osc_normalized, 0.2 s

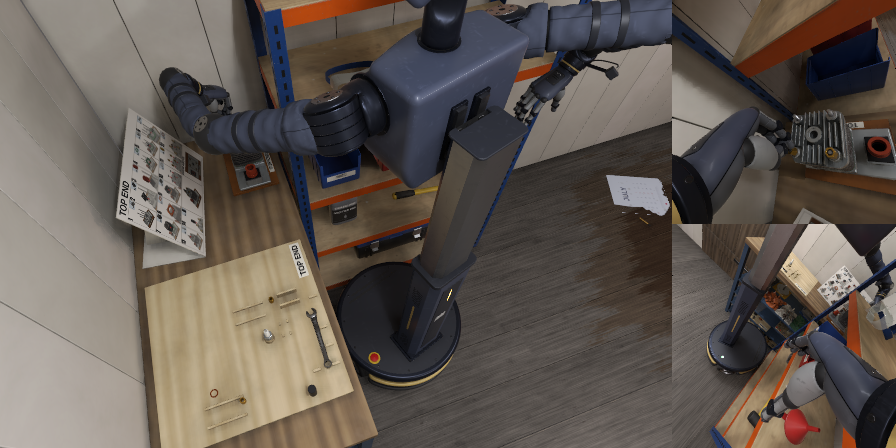R 18 -467 242, 0 0 -100, 13 99 0, 96, tips 15 -12 123, 21 106 124, 4 106 125, -13 107 122, -28 104 102. L 643 271 201, 0 0 -100, -23 97 0, 0, tips 16 -55 117, 24 -50 123, 5 -44 117, -10 -42 60, -21 -40 55. Base. Camera -430 560 1135, 47 -30 -83, -59 -81 -4

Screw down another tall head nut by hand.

[0.000, 0.000, 0.000, 0.000, 0.000, 0.000, -1.00, 0.000, 0.000, 0.000, 0.000, 0.000, 0.000, 0.000, 0.000, 0.000, 0.000, 0.000, 0.000, 0.000, 0.000, 0.000, 0.002, 0.003, 0.000, 0.000, -0.001, 0.203, 0.41, -0.003, 0.036, 0.005, 0.000, -0.028, 0.003, 0.000, -0.033, 0.003, 0.000, 0.005, 0.013, 0.000, 0.000, 0.000, 0.000, 0.000, 0.000]
